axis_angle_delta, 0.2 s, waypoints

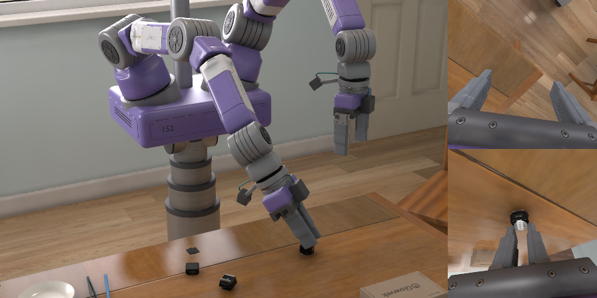R 689 -26 37, 40 39 -83, -70 72 0, 19. L 512 190 142, 0 0 -100, -50 87 0, 94. Camera 1715 -679 691, -85 39 -36, 42 91 -2

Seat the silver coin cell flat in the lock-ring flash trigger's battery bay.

right position: 0.0 -0.1 -0.2; gripper: 1.6
